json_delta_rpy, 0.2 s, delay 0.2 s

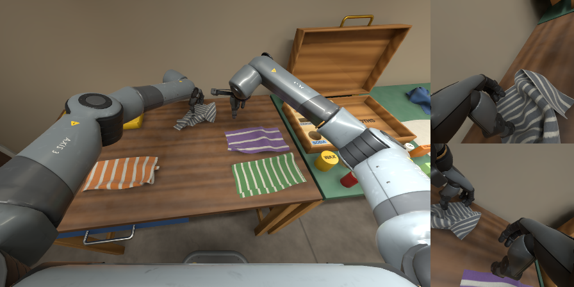R 665 -81 953, 1 0 -100, 99 -14 1, 44, tips 17 16 123, 26 77 124, 6 77 124, -15 77 121. L 789 97 873, 1 -1 -100, -92 40 -1, 58, tips 16 -10 124, 27 -83 125, 6 -84 124, -16 -84 121. Base. Head 0 52. Camera 125 0 1415, 62 0 -79, 0 -100 0

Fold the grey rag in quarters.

{"left": {"position": {"x": -0.2, "y": -0.3, "z": -1.9}}}
